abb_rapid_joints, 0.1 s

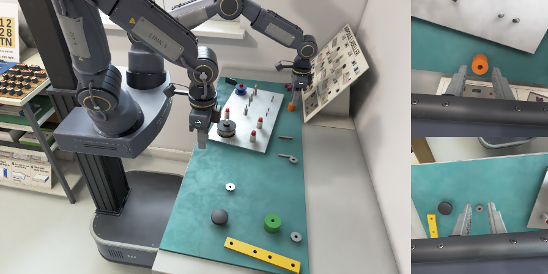R joints -12 11 -15 121 -22 49 14, 360 -253 191, 0 0 -100, 4 100 0, 26. L joints -7 71 -18 46 -3 65 1, 661 197 61, 0 0 -100, 0 100 0, 40. Torso joints 530. Base. Camera 461 -833 714, -12 74 -66, 99 16 0
T_ROB_R: MoveAbsJ [-12.1,11.4,-15.4,120.6,-22.5,49.4,14.2], vmax, fine, tool0;
T_ROB_R: g_MoveTo 25.5;
T_ROB_L: MoveAbsJ [-6.6,70.5,-18.3,45.9,-3.1,64.6,1.4], vmax, fine, tool0;
T_ROB_L: g_MoveTo 40.0;
Set_torso [530.0];
Set_base [0.0,0.0,0.0];

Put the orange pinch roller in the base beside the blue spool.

T_ROB_L: MoveAbsJ [-6.4,70.9,-18.2,45.8,-3.1,64.3,1.4], vmax, fine, tool0;
Set_base [0.1,0.0,0.0];
